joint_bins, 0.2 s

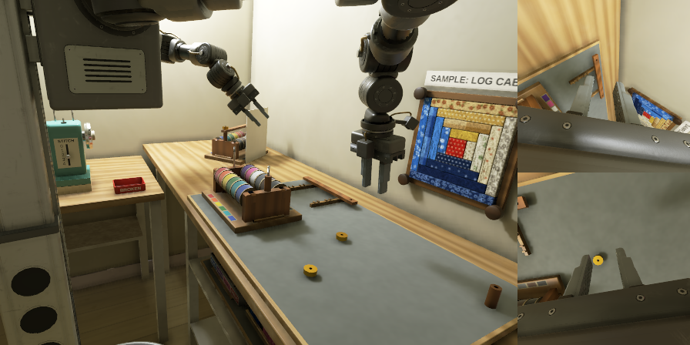R joints 98 40 -119 97 -60 -4 -32, 567 -324 964, 16 1 -99, -3 -100 -1, 36. L joints 80 49 -91 119 -44 -34 23, 581 194 1036, 61 -36 -71, 62 -34 71, 30. Torso joints 827. Base. Camera -32 -771 1206, 51 80 -31, 85 -52 4

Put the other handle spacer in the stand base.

126 141 119 112 144 129 100 83 128 128 128 128 128 128 128 69 129 128 128 128
